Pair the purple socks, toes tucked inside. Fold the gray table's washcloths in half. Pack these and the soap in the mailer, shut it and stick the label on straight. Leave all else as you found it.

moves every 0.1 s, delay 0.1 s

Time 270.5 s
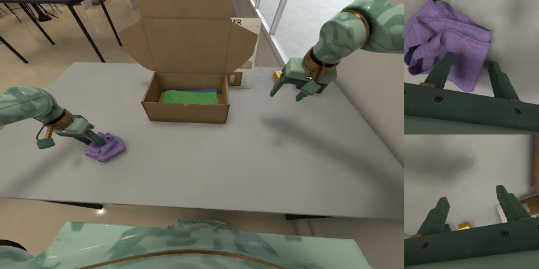C556 R567576337501596526402495521075e616512271 L392614312514599499402514513058e361538248 E503556

hold
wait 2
L500503500500500501496
hold
L501502499500500500495
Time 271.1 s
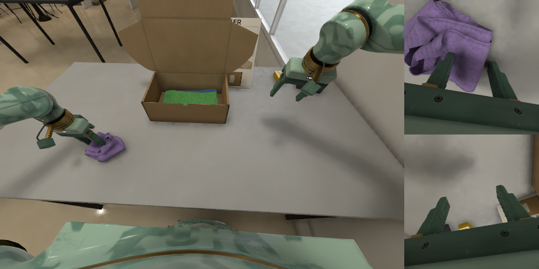C556 R567576337501596526402495521075e615512271 L392614312514599499402514513054e361538248 E503556

hold
L501503499500500501495
L502503499
L502503499500500501495
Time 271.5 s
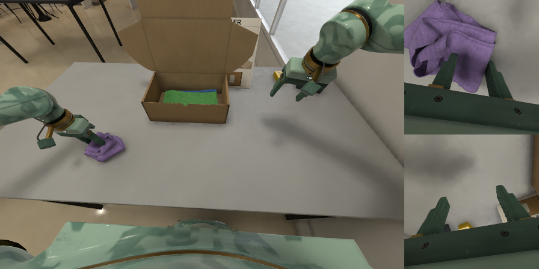C556 R567576337501596526402495521075e615512271 L392614312514599499402514513044e361538248 E503556

L502502499
L501503499499500501495
L502503499
L501503499500500501495
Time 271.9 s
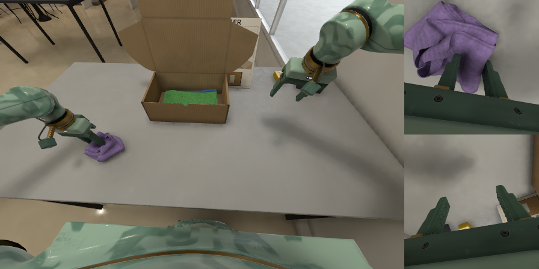C556 R567576337501596526402495521075e615512271 L393614312514599499402514513035e361538249 E503556

L502503499
L501503499500500500495
L502502499
L502503499500499501495
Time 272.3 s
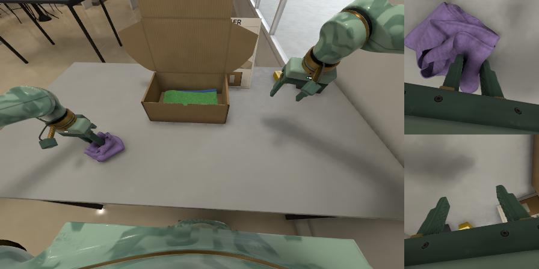C556 R567576337501596526402495521075e615512271 L394614312514599499402514513027e361538249 E503556

L502503499
L502503499500500500495
L502503499
L502503499499500500495
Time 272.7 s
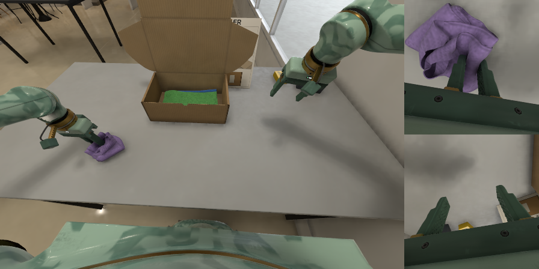C556 R567576337501596526402495521075e615512271 L395614312514599499402514513019e361538249 E503556

L502502499
L502503499500500500495
L502503499
L502503499500500500495
